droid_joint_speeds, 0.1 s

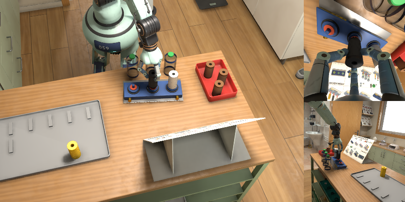R joints -36 13 110 -9 38 -52, 392 286 132, 19 11 -98, -8 99 10, 34, tips 0 -25 146, 22 12 145, -22 12 145. Torso joints 269. Base. Camera 1308 361 1276, -56 -5 -83, -10 99 1

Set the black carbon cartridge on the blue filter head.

[0.00, 0.03, 0.00, -0.01, -0.03, 0.00, 0.87, 0.000, 0.000, 0.000, 0.000, 0.000, 0.000, 0.000, 0.000, 0.000, 0.000, 0.000, 0.000, 0.00]
